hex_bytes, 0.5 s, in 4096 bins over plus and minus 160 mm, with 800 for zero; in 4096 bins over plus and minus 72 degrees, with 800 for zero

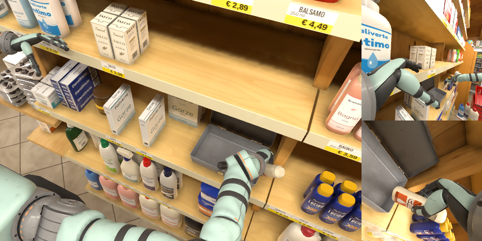R 261 805 444, 34 94 -2, 57 -19 80, 23, tips 13 20 104, 18 56 105, 4 56 105. L -361 524 630, 70 45 -56, -72 39 -58, 81, tips 13 10 103, 18 -89 104, 3 -89 105. Camera 948, 0 79 62, 100 0 0

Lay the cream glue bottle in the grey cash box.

ABE85C7CB83A9FE91DE64800800800800800800800800800800800800800800800000800800800800800800800800800
